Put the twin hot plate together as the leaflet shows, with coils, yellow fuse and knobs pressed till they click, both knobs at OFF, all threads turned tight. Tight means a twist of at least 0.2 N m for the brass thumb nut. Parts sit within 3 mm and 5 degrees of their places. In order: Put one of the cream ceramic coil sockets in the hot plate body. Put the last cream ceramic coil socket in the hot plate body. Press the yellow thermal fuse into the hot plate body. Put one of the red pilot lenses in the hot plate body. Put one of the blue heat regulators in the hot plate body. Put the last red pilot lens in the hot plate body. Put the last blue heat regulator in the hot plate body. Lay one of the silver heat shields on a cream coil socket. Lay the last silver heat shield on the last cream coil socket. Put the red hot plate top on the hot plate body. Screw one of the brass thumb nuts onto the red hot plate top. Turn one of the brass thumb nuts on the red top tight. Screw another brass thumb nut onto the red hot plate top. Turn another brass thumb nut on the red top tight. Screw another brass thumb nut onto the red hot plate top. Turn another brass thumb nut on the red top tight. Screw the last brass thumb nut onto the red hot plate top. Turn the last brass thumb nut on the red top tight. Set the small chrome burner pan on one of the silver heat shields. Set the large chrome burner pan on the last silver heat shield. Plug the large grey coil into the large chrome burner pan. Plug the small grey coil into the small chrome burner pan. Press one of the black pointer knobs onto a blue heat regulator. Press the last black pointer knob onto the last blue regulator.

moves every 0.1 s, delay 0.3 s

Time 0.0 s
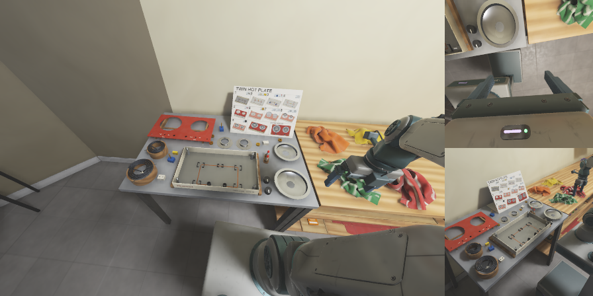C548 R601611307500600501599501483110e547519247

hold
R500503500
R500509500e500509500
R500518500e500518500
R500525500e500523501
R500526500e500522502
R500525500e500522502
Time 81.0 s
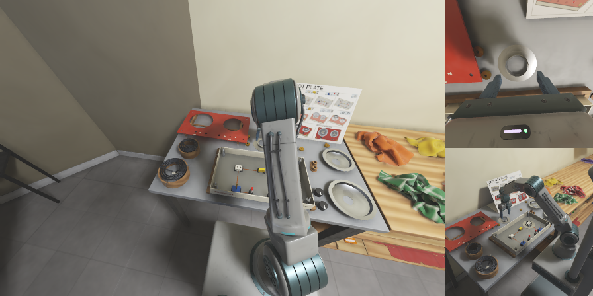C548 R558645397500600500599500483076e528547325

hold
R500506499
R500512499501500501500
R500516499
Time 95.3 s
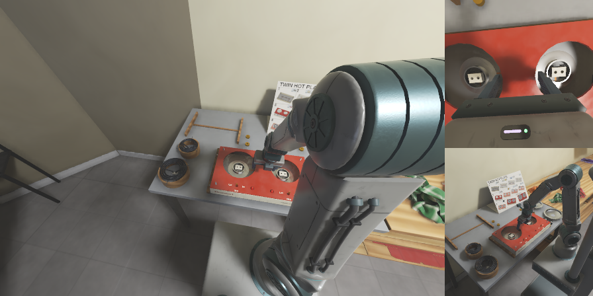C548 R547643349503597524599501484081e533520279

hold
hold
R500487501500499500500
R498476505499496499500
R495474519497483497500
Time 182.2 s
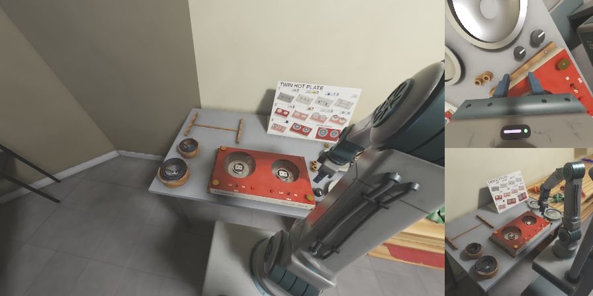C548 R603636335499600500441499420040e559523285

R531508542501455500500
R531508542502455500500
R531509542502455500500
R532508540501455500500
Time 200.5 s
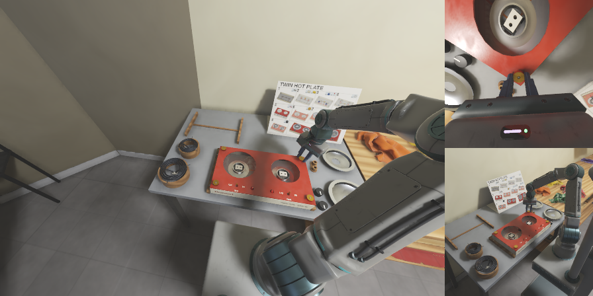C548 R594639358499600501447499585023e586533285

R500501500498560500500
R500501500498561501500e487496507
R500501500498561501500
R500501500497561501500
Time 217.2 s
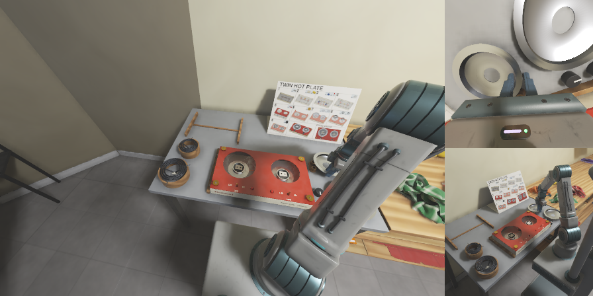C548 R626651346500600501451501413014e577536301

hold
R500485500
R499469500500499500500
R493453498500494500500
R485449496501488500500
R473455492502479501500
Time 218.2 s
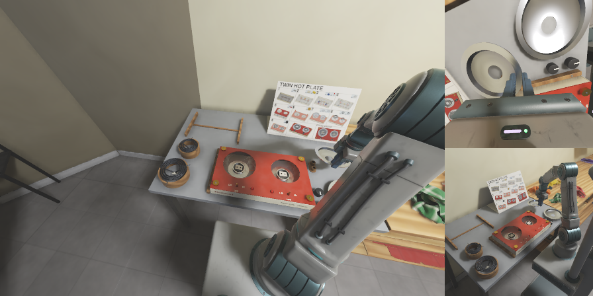C548 R618629343500600503471502404013e565525287

R456501486504466502500
R456504486505465501500
R457507486505466500500
R464514488504472500500
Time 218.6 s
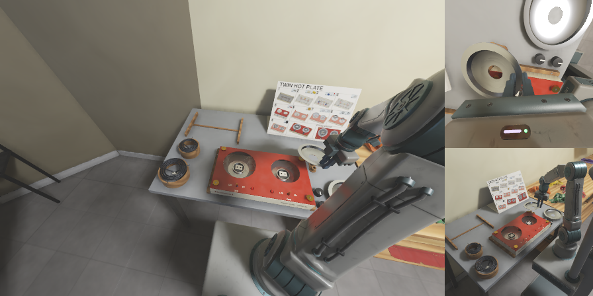C548 R600626338495600506519507402013e555520276

R473518491503479500500
R486514496502489501500
R495506498500496501500
hold
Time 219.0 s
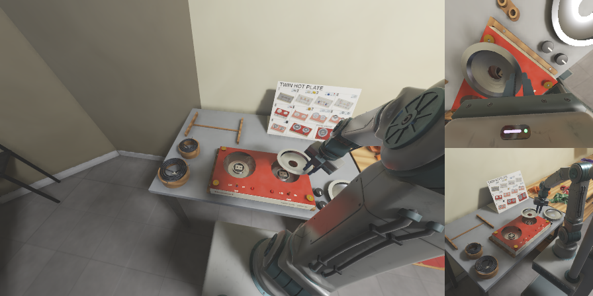C548 R584630332492599509559512420013e549519270

R500499500500500500500
R500500500
R500502499
R500506498501500500500
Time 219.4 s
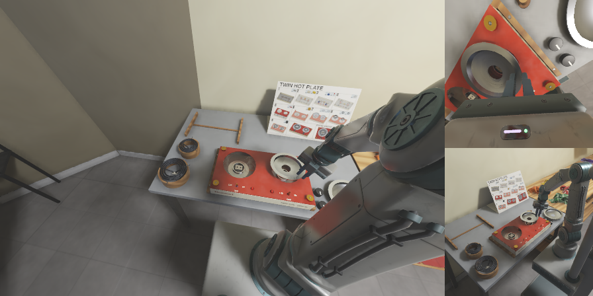C548 R581633332491599509564513424013e549519270

R500510498
R500513499
R500515500
R500514500
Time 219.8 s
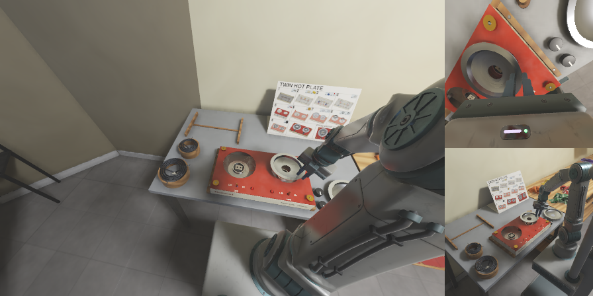C548 R581634331491599510564513425013e550519271

R500510500
R500505500500500499510
hold
hold
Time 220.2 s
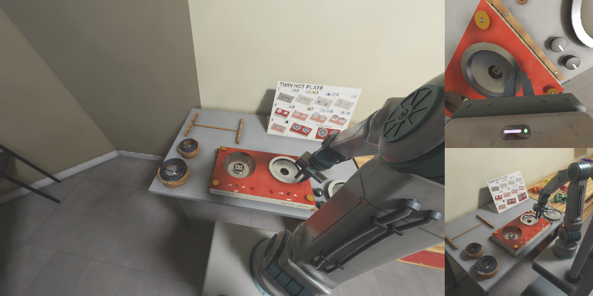C548 R581640331491599510564513425013e553520274

hold
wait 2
R506492500
R514485499499498500500
R530488498498496498500
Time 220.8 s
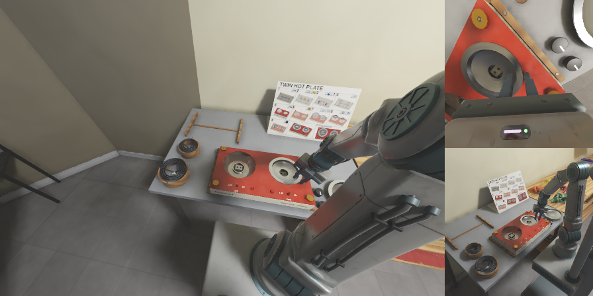C548 R581641331492599510564513425023e553520274

R545498497497494497507
R553505496497494497500
R554507495496493496500
R553509495496493496500
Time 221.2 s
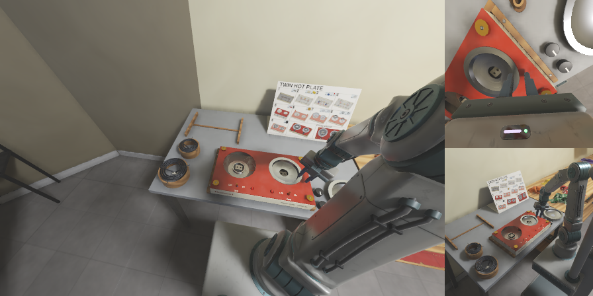C548 R590636331494599508567510427023e556520275

R550513496497494496500
R538519497498496497500
R524521498498497498500e524511512
R511515499
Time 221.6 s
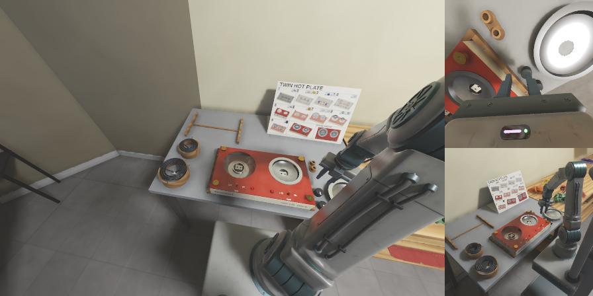C548 R611640328497600502574503433030e567525283

hold
hold
hold
R500508500
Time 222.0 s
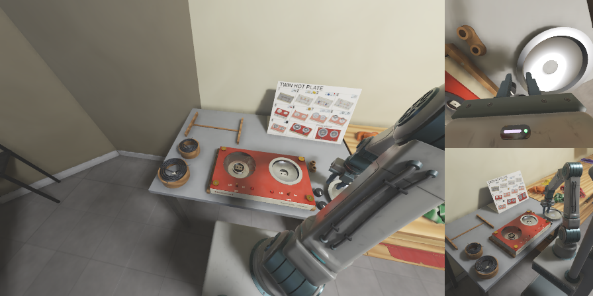C548 R620646328499600500577500436030e573528286

R500515499501500499500
R500514500
R501506500
R500502500
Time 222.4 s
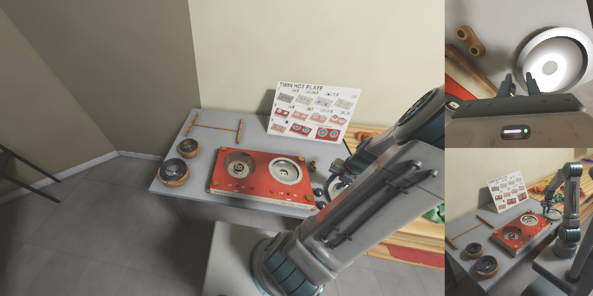C548 R620648328500600500577500436030e575529287

hold
hold
R500500500500500500470
hold
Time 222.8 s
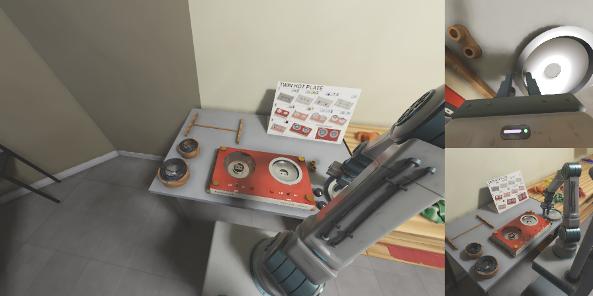C548 R620651328501600501577500436030e575529288

hold
hold
hold
hold
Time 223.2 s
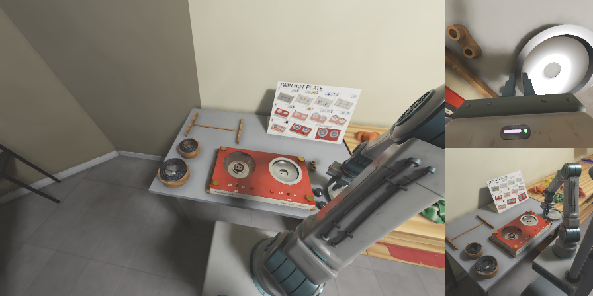C548 R620651328501600501577500436014e575529288

R500486500
R498472501500499500500
R490460502500498500500
R480457505499497500500
R467462508499496499500
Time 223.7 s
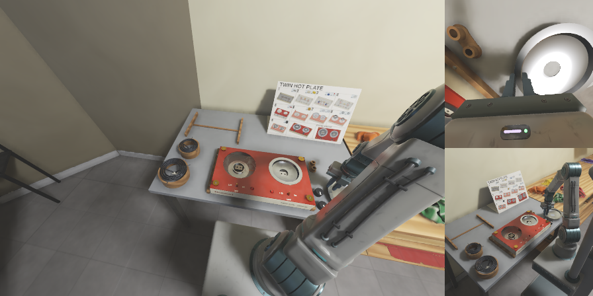C548 R620648327501600501577500436013e572527285

R457472510500495498500
R450482511500494498500
R448488512499493499500
R446492512499493499500
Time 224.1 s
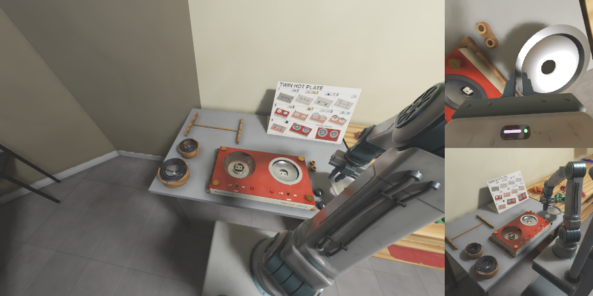C548 R610632330502600500580499439013e559522278

R446495512499493499500
R446497512500493499500
R446498512499493499500
R446499512499493499500
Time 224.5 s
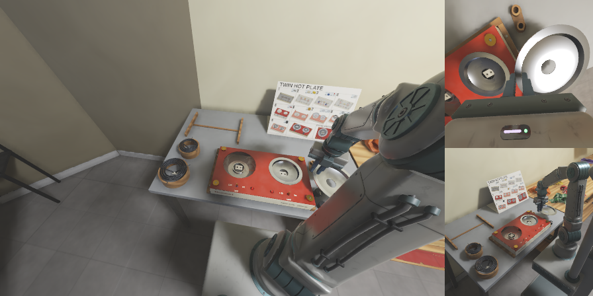C548 R589628335504600500585497447013e550519273

R446500512499494499500
R446501513500494499500
R446501513500493499500
R446501512499493499500
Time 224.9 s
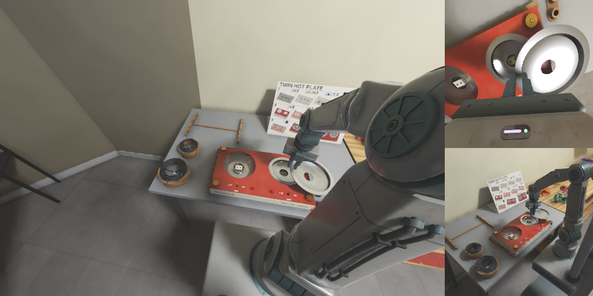C548 R567627340506600499590494456013e545519271

R447500512499493499500
R446501512499493499500
R446501512499493499500
R446502512499494499500
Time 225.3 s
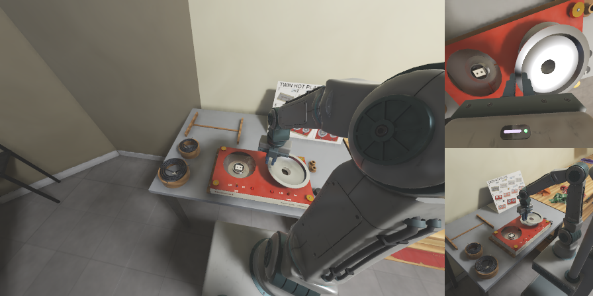C548 R545627345508600499593492464013e543519275

R446503512500494499500
R446504512500493499500e495509529
R448505511499493499500
R457508510499495499500
